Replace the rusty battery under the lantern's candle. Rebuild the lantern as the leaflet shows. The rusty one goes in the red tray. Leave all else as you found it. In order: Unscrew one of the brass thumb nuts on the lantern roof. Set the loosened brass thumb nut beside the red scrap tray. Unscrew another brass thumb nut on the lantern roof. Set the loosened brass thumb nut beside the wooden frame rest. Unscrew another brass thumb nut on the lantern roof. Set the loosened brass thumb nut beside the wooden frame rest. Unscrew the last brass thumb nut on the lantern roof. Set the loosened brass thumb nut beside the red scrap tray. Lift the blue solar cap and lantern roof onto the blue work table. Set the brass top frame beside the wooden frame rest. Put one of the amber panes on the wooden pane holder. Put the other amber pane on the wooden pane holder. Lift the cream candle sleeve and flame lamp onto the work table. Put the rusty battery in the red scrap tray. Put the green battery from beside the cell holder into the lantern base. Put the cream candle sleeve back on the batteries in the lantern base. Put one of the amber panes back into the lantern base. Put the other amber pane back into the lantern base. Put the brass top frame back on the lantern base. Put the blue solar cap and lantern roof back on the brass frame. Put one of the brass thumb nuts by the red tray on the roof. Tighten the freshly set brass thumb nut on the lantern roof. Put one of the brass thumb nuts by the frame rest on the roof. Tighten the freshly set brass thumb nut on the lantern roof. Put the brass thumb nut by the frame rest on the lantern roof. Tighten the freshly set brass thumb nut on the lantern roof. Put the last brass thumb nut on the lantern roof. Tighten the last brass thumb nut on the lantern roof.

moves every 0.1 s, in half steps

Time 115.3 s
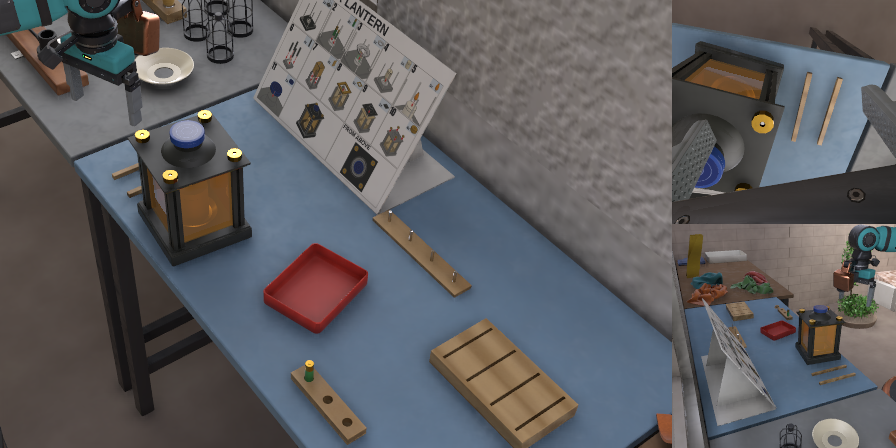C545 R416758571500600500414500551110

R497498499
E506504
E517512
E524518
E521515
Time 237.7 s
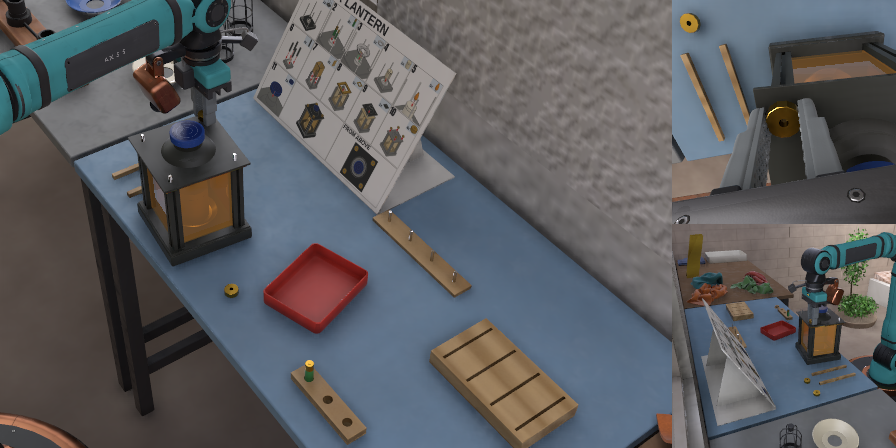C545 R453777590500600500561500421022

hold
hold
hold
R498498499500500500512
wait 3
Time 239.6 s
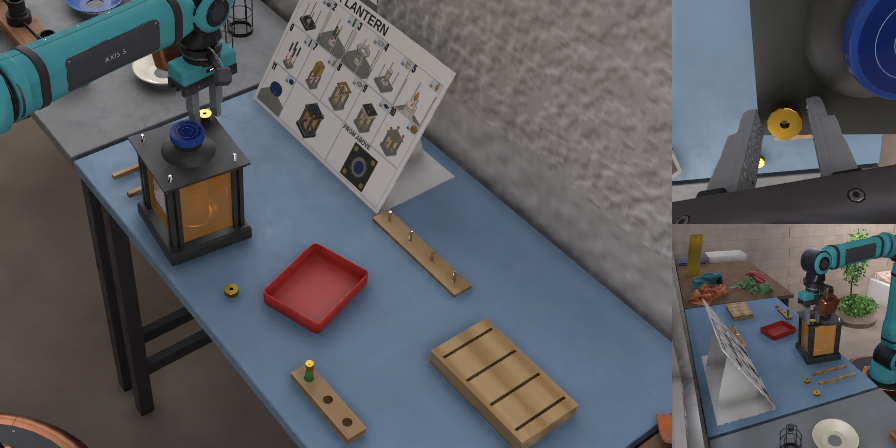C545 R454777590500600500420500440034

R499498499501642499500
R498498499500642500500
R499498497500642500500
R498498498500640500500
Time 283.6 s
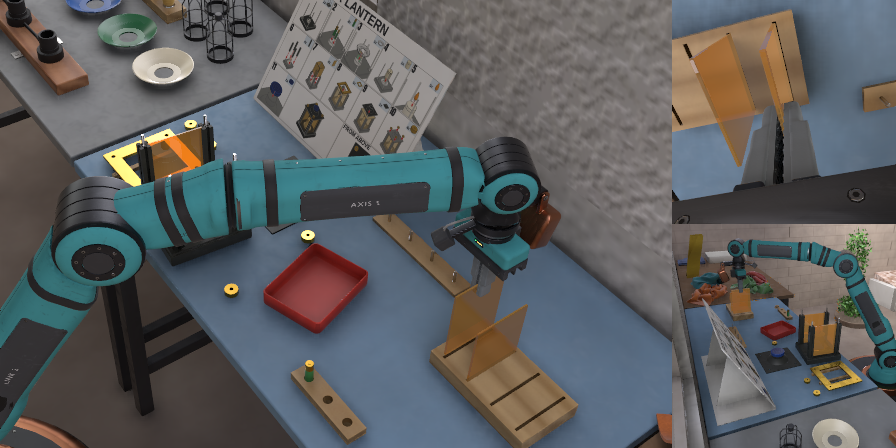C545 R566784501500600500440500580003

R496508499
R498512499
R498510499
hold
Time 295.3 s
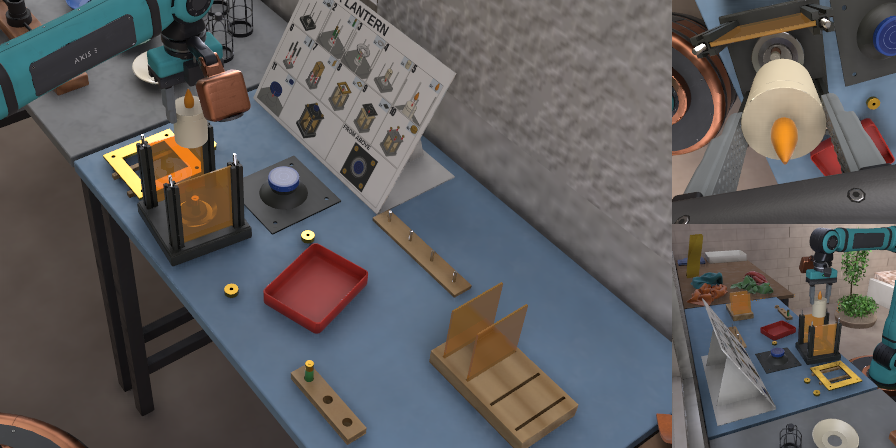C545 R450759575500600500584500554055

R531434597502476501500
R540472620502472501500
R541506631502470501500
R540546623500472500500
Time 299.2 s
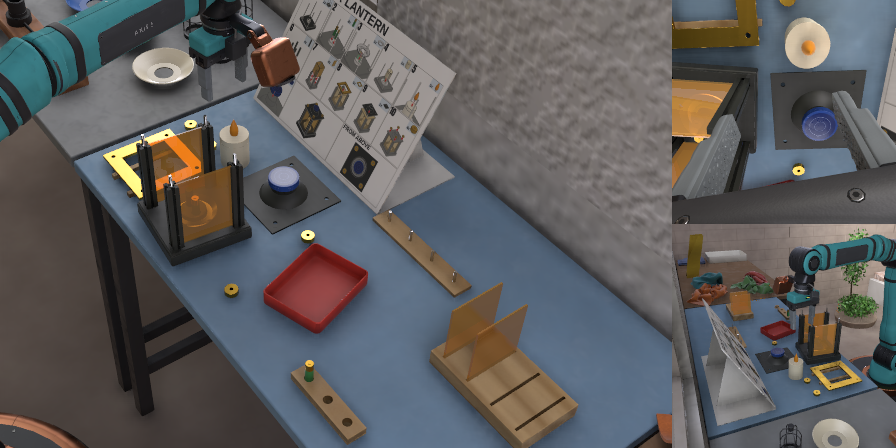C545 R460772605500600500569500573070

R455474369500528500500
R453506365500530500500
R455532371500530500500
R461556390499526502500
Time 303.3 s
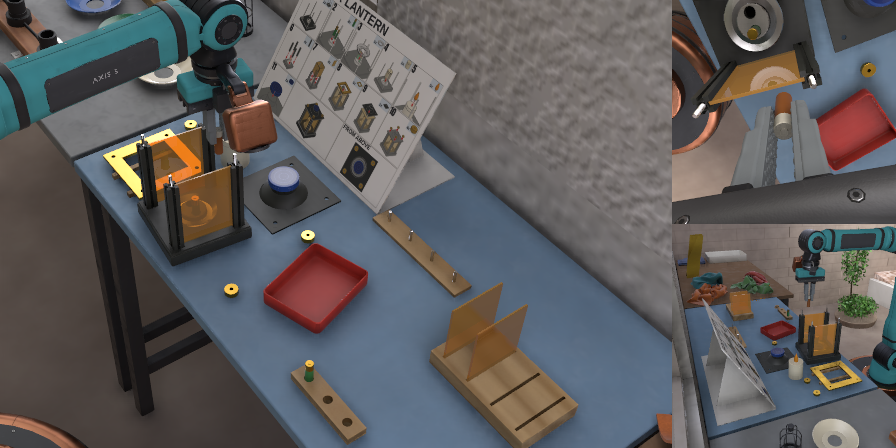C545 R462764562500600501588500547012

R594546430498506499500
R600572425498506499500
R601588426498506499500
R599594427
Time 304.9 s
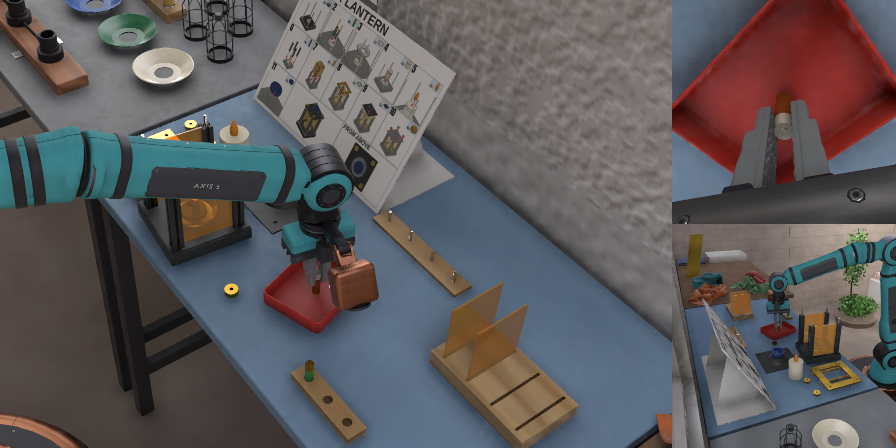C545 R504815532500600500591500542012

R498498499
hold
hold
R498498499500500500516
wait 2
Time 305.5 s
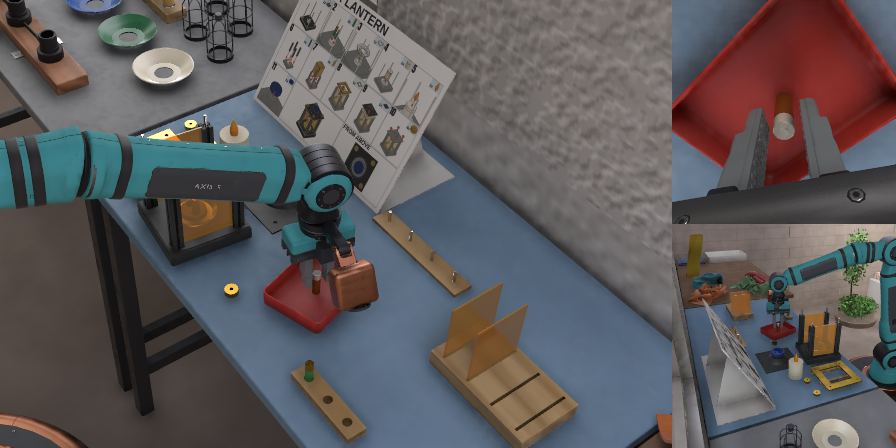C545 R504815532500600500591500542028

hold
R498488499
R498470499
R498448499
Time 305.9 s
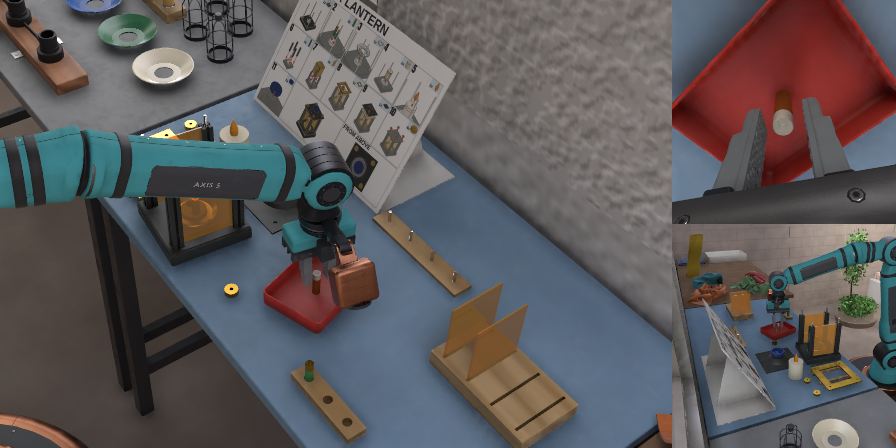C545 R504813532500600500591500542028

R497428497
R496422480
R495432458500502500500
R493452424
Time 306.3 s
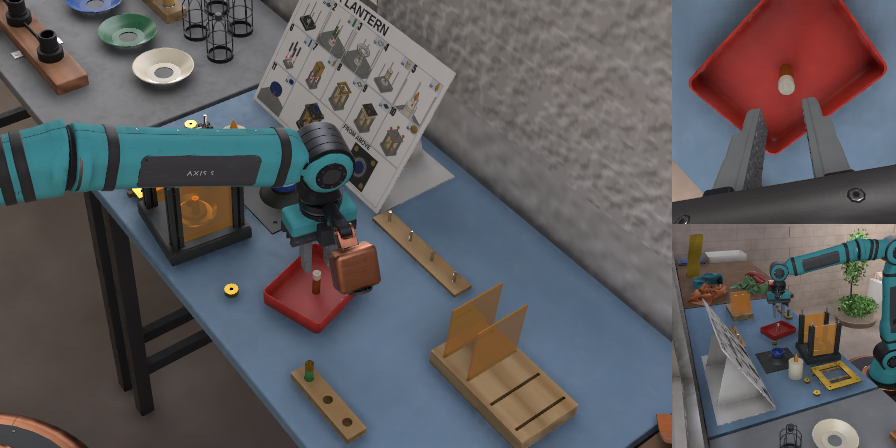C545 R504802528500600500591500541028

R494478389500504500500
R492496362
R492506347500504500500
R490510349498504499500
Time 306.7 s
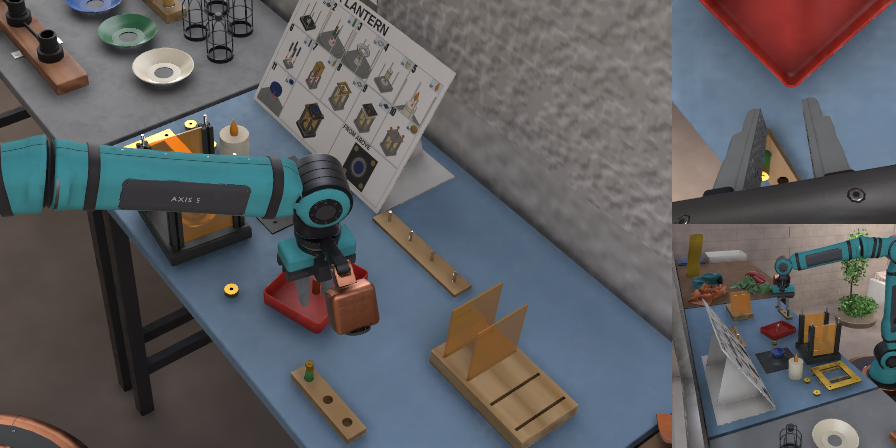C545 R503801506500600501592500540028

R491512356498506499500
R491510379
R493508408498504499500
R496504440
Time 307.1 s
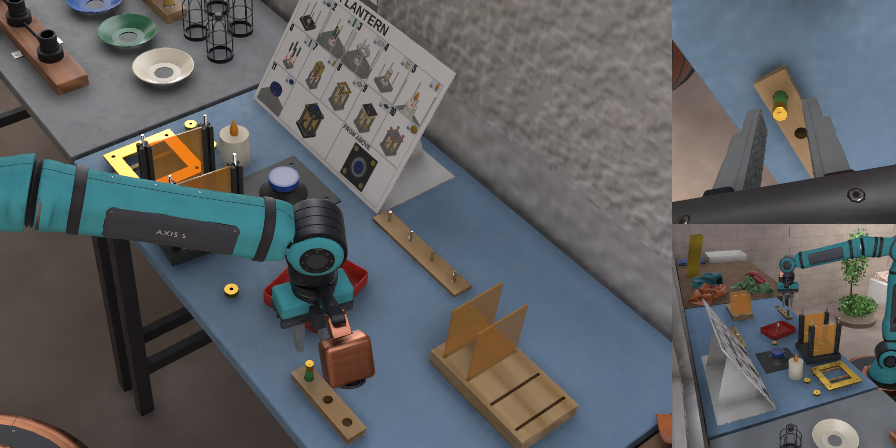C545 R502803487500600501593500537028

hold
R496500488
hold
hold
hold
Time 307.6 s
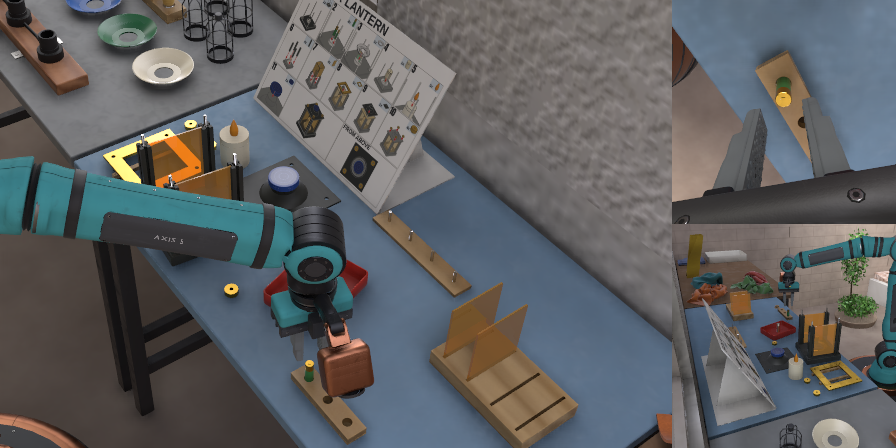C545 R502803484500600500593500537028

hold
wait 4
R496510499
R496524499
R496544499
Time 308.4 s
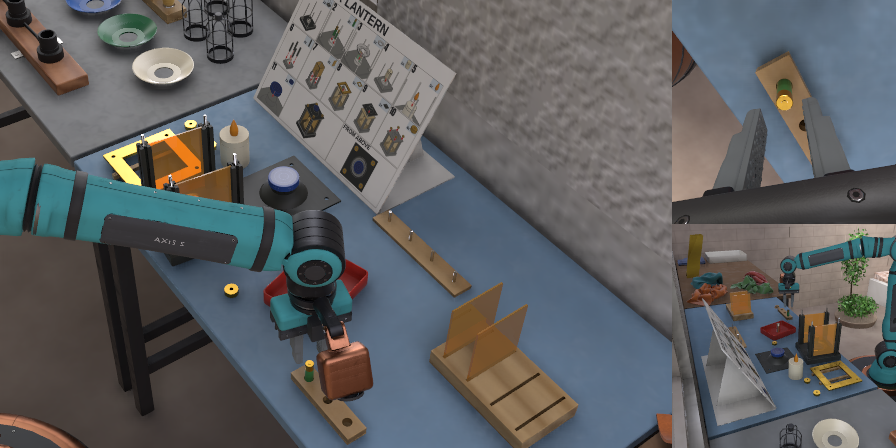C545 R502805484500600500593500537028

R498554499
R497552501
R497542501
hold
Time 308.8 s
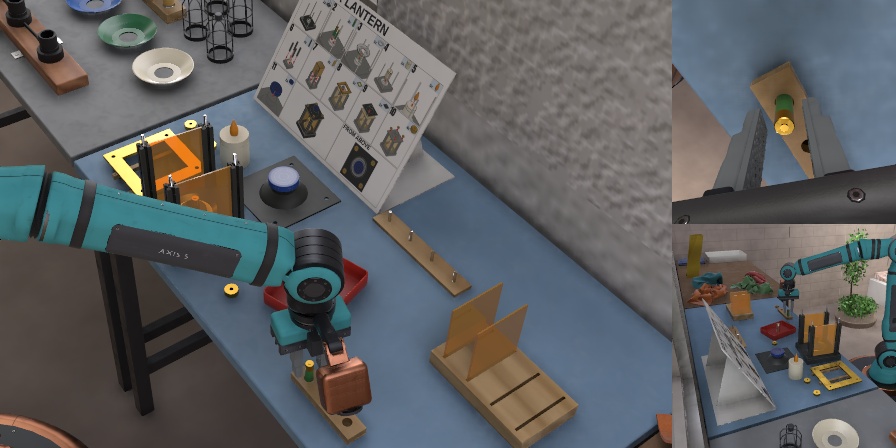C545 R502814484500600500593500537028

R496510499
hold
hold
hold
R498496499500500500472
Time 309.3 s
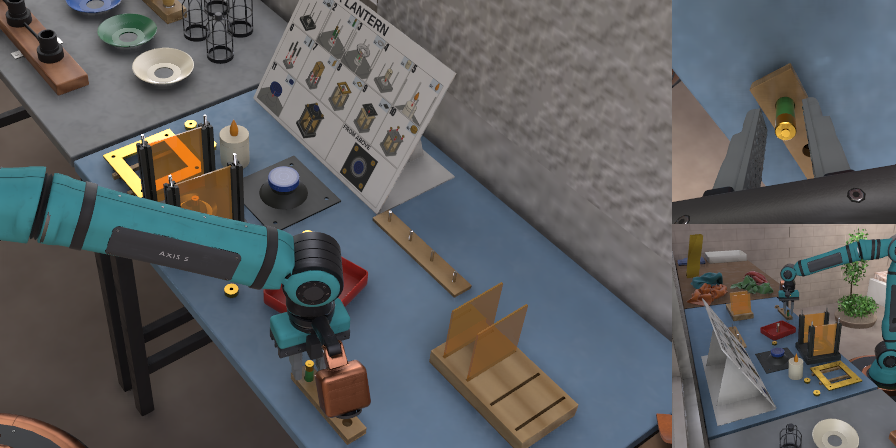C545 R501815484500600500593500537028

hold
hold
hold
R498494499
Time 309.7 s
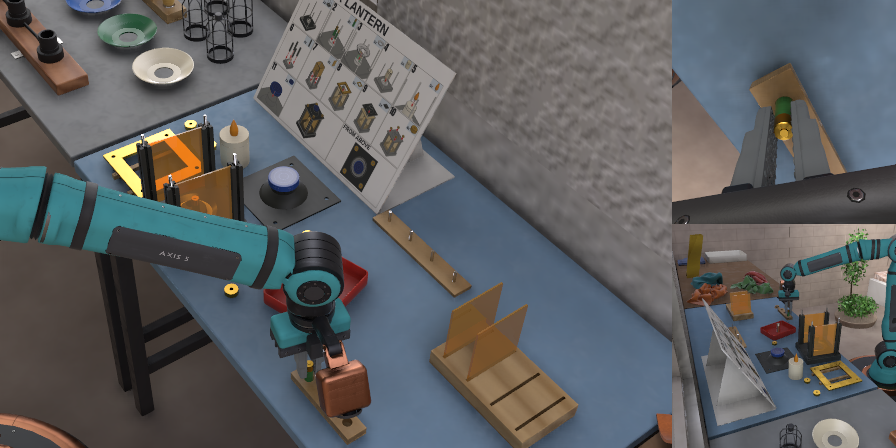C545 R502815484500600500593500537012

R498478499
R497458501
R492432510
R484416524
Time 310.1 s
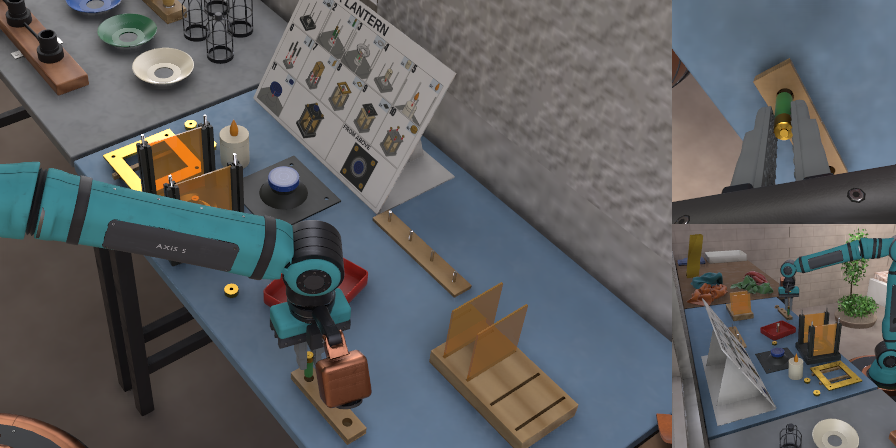C545 R501808485500600500593500537012

R464410552
R445412584
R429420609500498500500
R421430624502496501500
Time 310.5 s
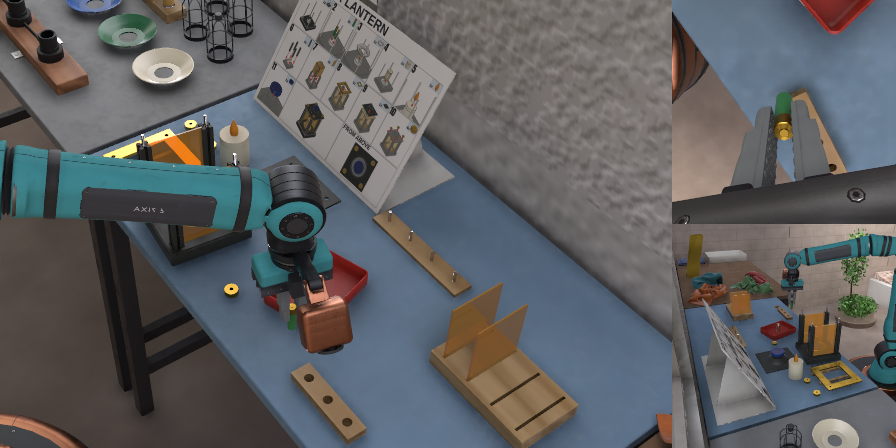C545 R493794499501600499593500537012

R416436630502494501500
R414438631502494501500
R414438633502494501500
R413438633502492501500
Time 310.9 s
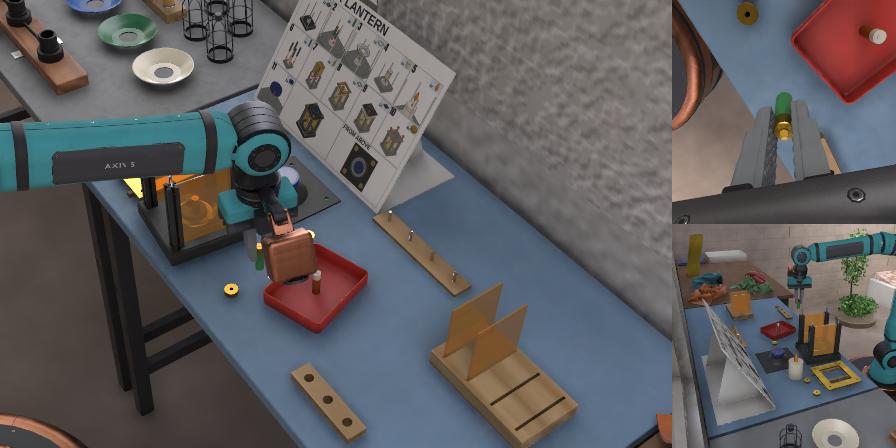C545 R479785521501600499592500540012

R414438633502492501500
R414440634502492501500
R414440634501492503500
R414444634502490501500
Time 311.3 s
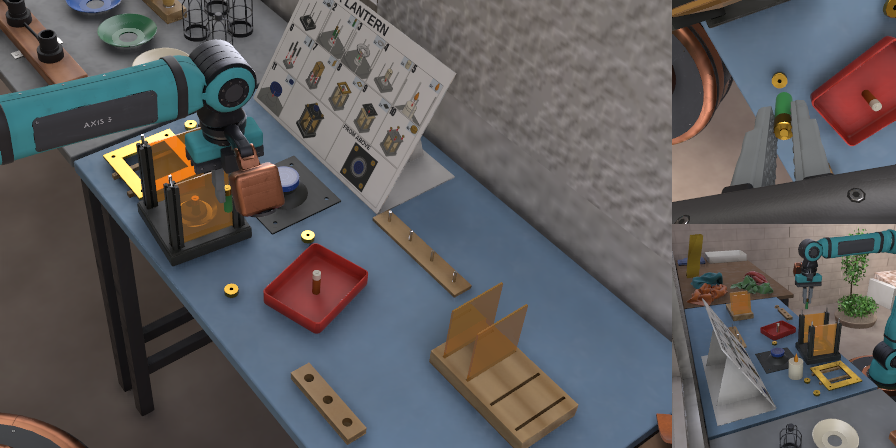C545 R465775543501600499590500544012

R418456627502490501500
R424474619504492502500
R429510610504494502500
R433546603502494501500
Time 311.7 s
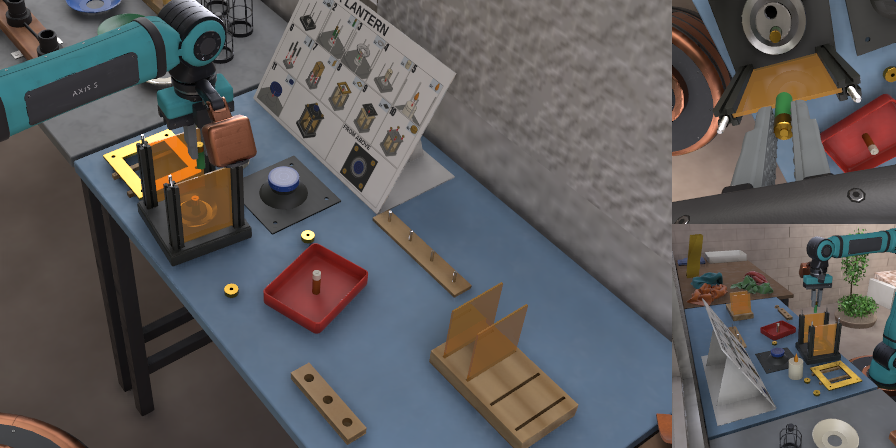C545 R453772562501600500587500548012

R444582586502494501500
R459598564
R476592537
R488572516
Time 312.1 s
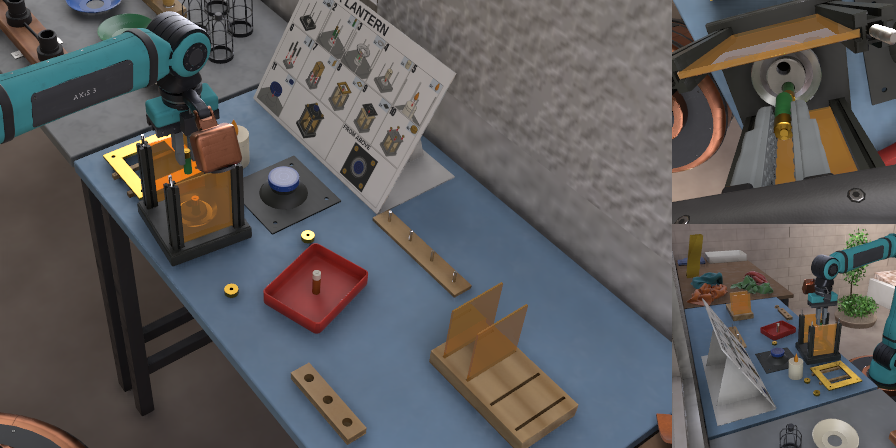C545 R447787573500600500586500550012

R495542504
hold
hold
R498500499
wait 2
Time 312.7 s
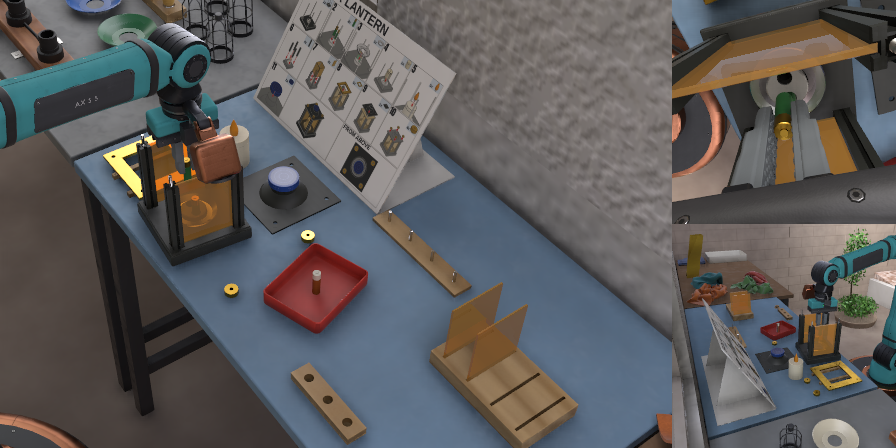C545 R446791573500600500586500550012

hold
R498514499
R498534499
R498558499
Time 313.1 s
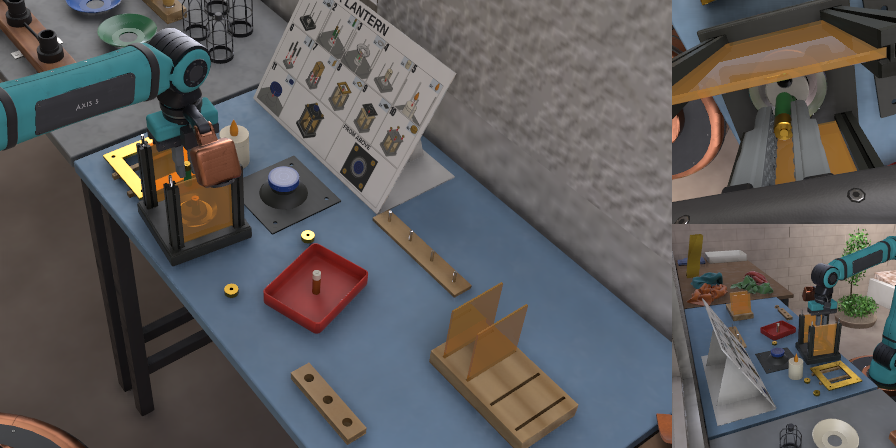C545 R446794573500600500586500550012

R498570499
R498564499
R498550499
R498538499
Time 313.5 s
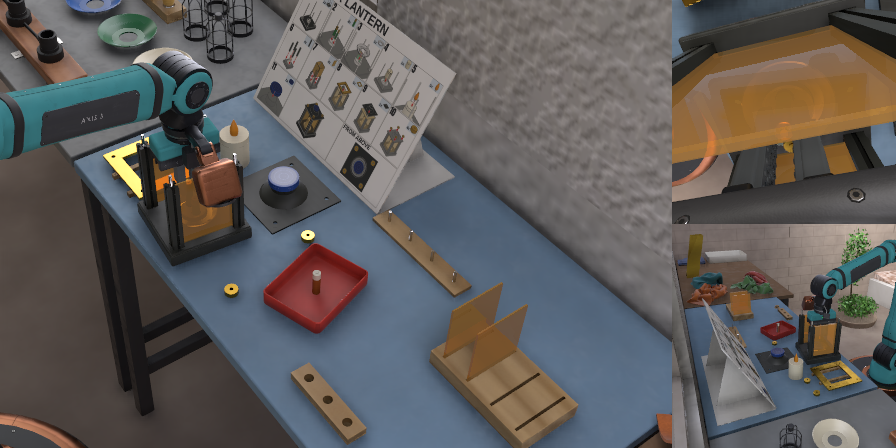C545 R446805573500600500586500550012

R498532499
R498522499
hold
hold
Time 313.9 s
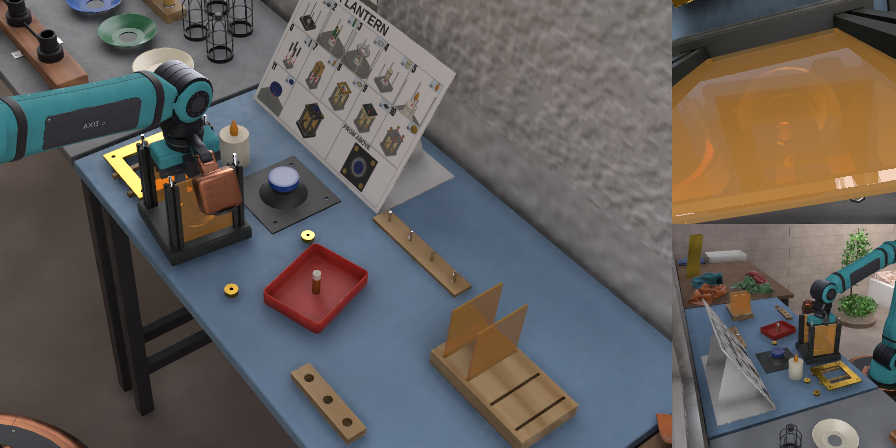C545 R446808573500600500586500550012

hold
hold
R498498499500500500540
R498498499500500500540
R498498499500500500540
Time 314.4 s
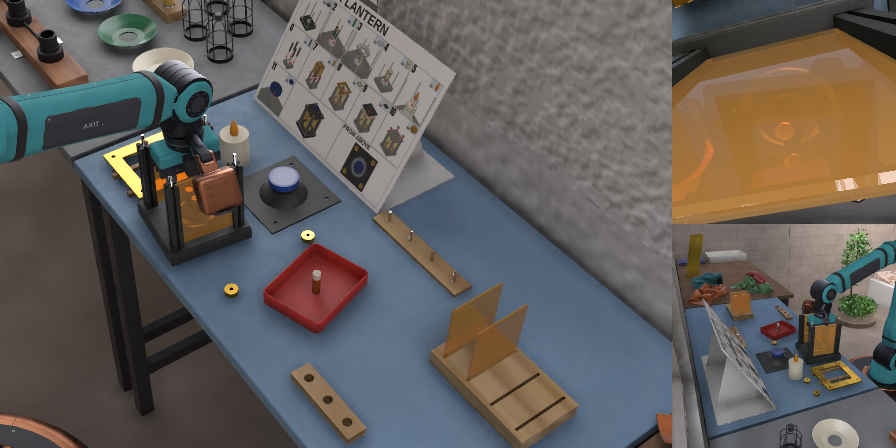C545 R446808573500600500586500550054

R498498499500500500526
hold
hold
R499494497
R499480497
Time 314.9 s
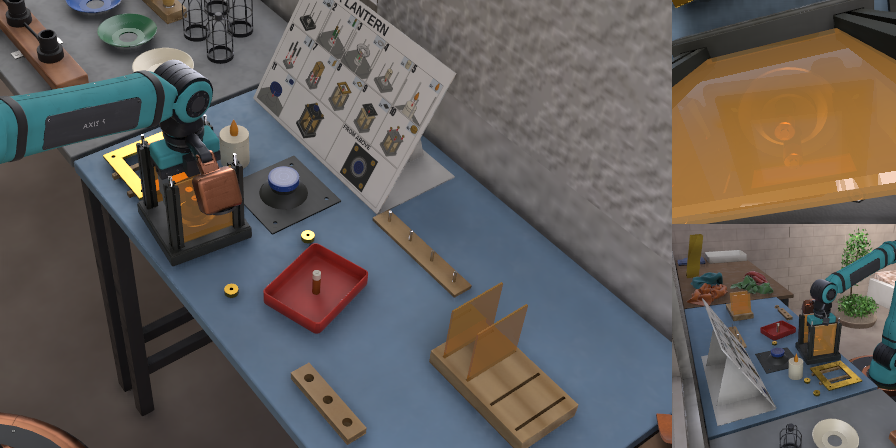C545 R446808573500600500586500550070

R498460499
R498428499
R498400499
R500374500
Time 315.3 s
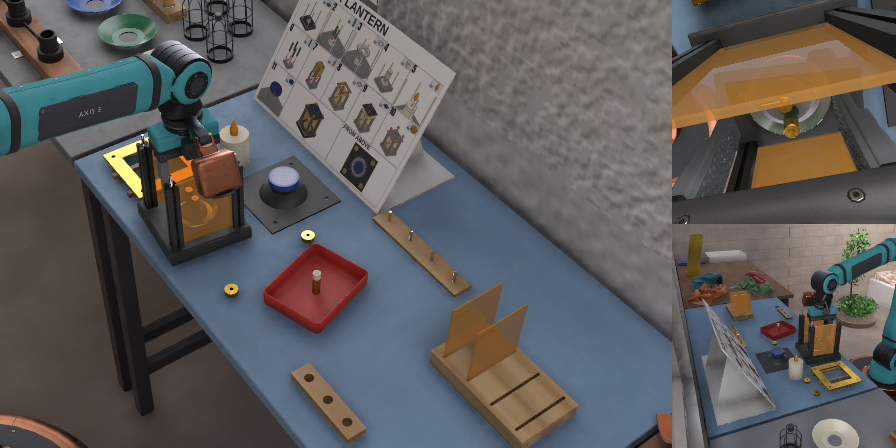C545 R447796573500600500586500550070

R501360503
R503366511
R506384522
R515412546
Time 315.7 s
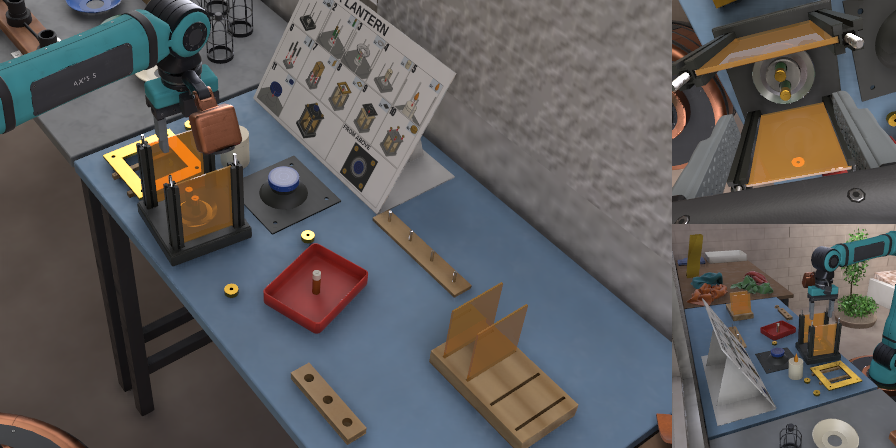C545 R447775575500600500586499550070

R526436571
R538462601
R550484622500498500500
R553512632
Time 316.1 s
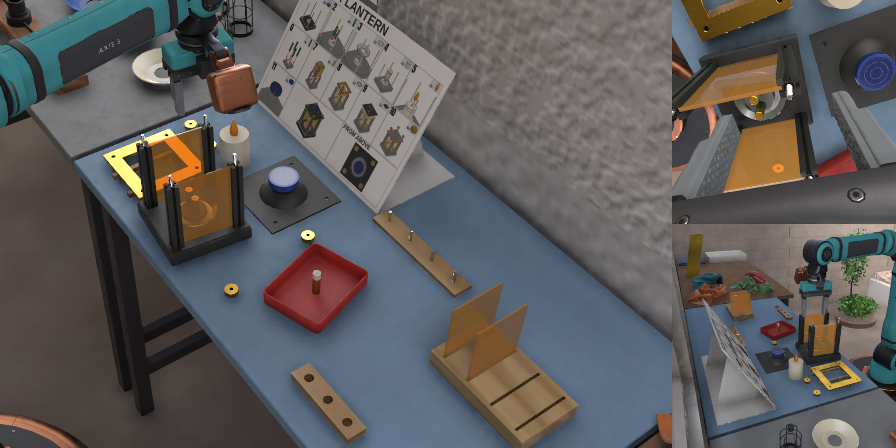C545 R454769592500600500586500551070

R550538632
R546568618
R537592601502502501500
R529606576
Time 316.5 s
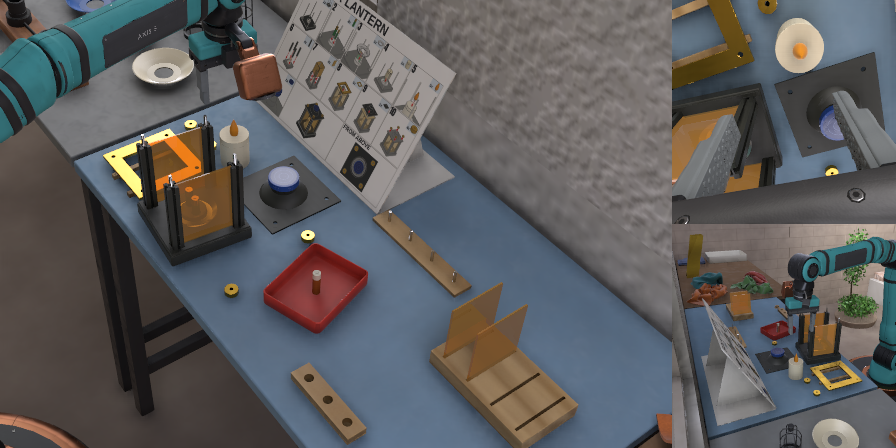C545 R462781611500600500586500551070

R519606551
R509588528
R503566511
R501536503
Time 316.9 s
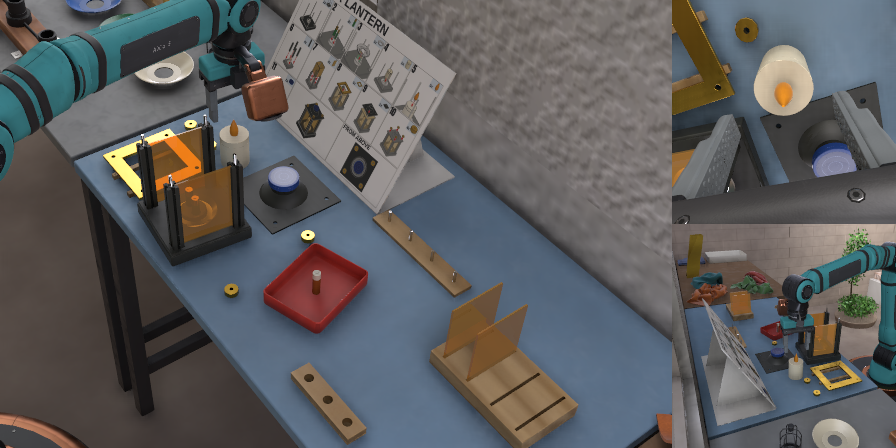C545 R464795616500600500586500550070

hold
R498504499
hold
hold
hold
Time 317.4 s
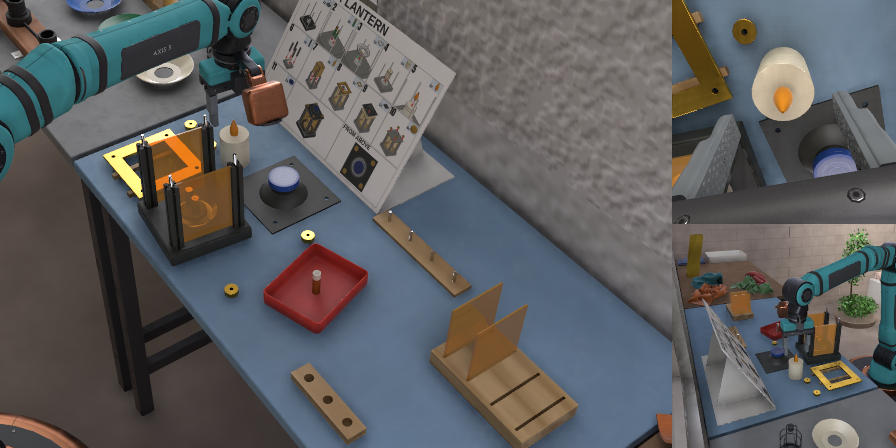C545 R464797616500600500586500550070

R498512499
R497528501
R496552500
R496564500
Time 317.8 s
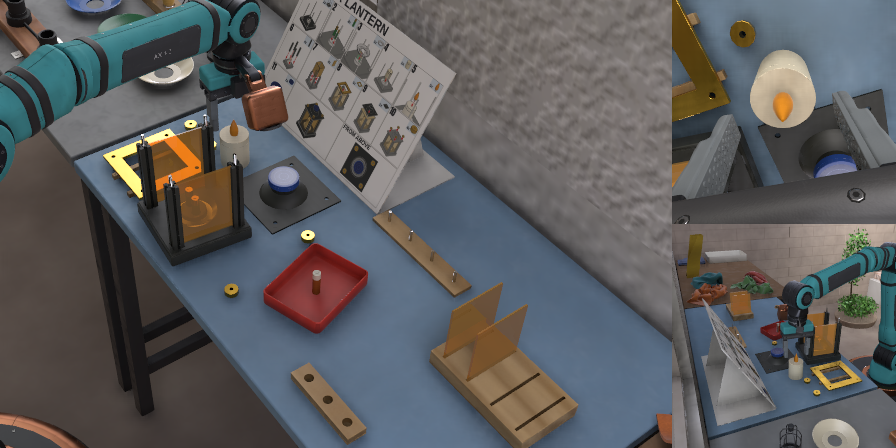C545 R463801617500600500586500550070

R497562498
R498548499
R498528499
hold
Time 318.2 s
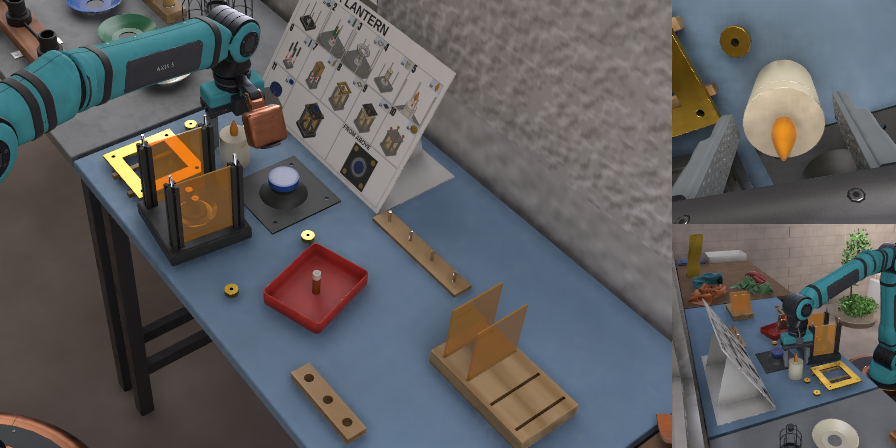C545 R463810617500600500586500550070

hold
hold
R498496499500500500460
R498496499500500500460
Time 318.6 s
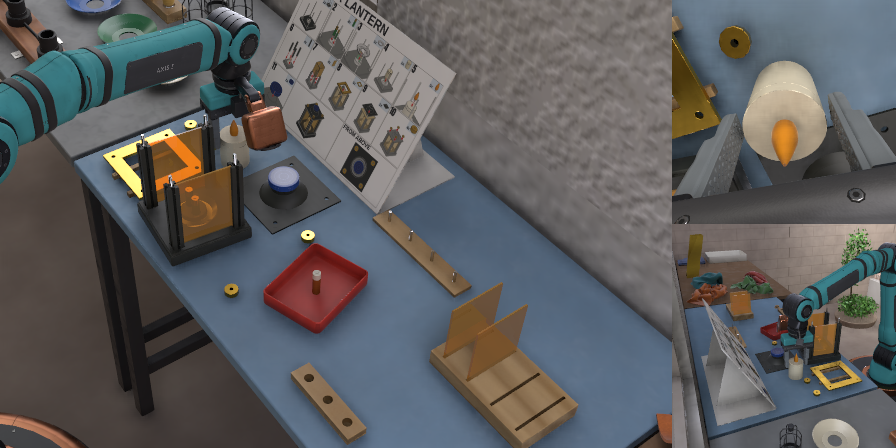C545 R463810617500600500586500550055

R499498497500500500460
R499498497500500500490
R499494497500500500490
R498480499500500500490
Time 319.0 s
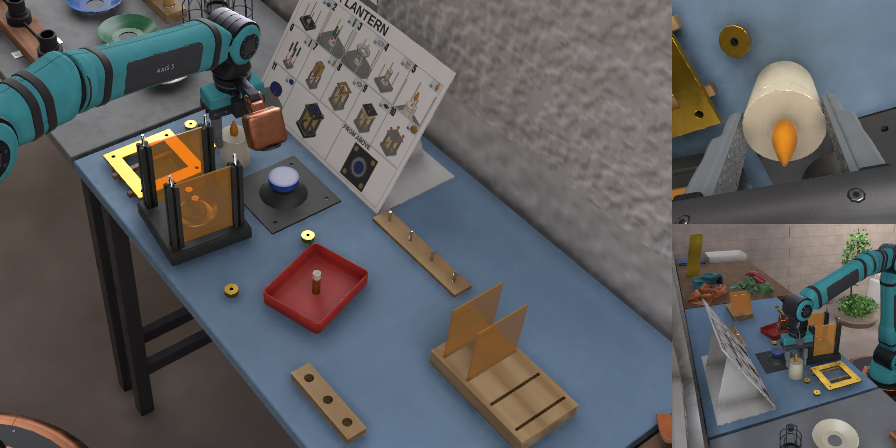C545 R463810616500600500586500550055

R498458499
R498424499
R497394494
R494366487
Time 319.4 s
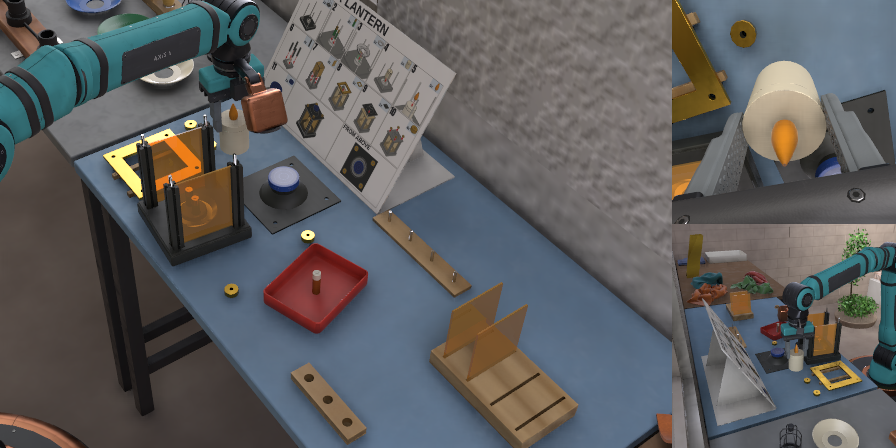C545 R463798616500600500586500550054

R491352476
R489344468
R485344461
R484348456500498500500
